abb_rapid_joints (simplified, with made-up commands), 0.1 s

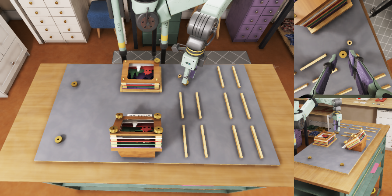R joints -83 111 72 124 62 93 91, 574 98 923, -1 0 -100, -71 71 0, 32. Torso joints 578. Base. Camera 997 -160 1508, -52 10 -85, 22 98 -2
MoveAbsJ [-83.4,111.0,71.6,123.7,62.3,92.9,90.5], v10, fine, tool0;
g_MoveTo 32.5;
Set_torso [578.5];
Set_base [0.0,0.0,0.0];

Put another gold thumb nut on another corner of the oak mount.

MoveAbsJ [-83.3,110.3,73.0,124.7,63.6,92.0,90.2], v60, fine, tool0;
Set_base [-0.1,0.0,0.0];
